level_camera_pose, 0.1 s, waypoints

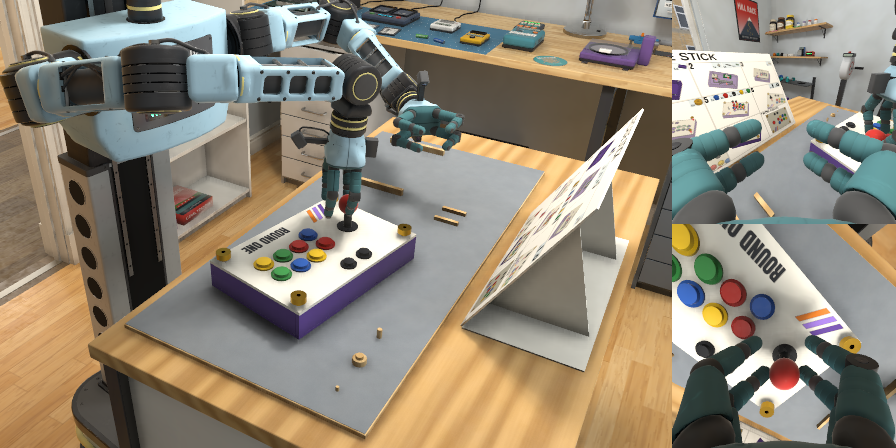R 22 565 1009, -8 100 -2, -9 1 100, 43, tips 18 -30 131, 19 30 131, -19 23 129, -19 -23 129. L 203 501 1134, 21 7 -97, -98 0 -21, 39, tips 18 28 112, 19 -28 112, -19 -27 112, -19 27 112. Base. Camera 679, 2 52 86, 100 -3 0
R505641502492600498491501600043t500500500i500500500m500500500r500500500 L551625534521507403402500479039t500500500i500500500m500500500r500500500 B500500500

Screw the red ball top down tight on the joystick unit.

R505639502491600499492500600044m500497499r500503499 L551625534520507402402499480039m500499500
